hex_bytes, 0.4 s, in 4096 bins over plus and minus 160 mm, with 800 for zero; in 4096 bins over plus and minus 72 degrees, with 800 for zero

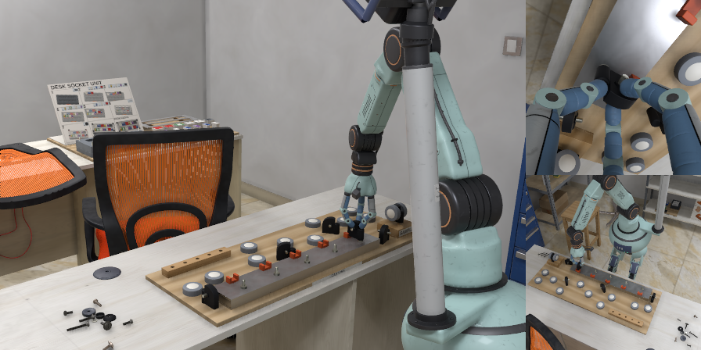R 284 652 1629, -2 100 0, -68 -1 73, 18, tips 0 -16 147, 14 8 147, -16 9 147. Base. Camera 748, 0 30 95, 100 -2 0

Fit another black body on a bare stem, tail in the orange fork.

7F783872F7FD7FA7E3CD48007D07FB82F8197F77E88107FC800800800
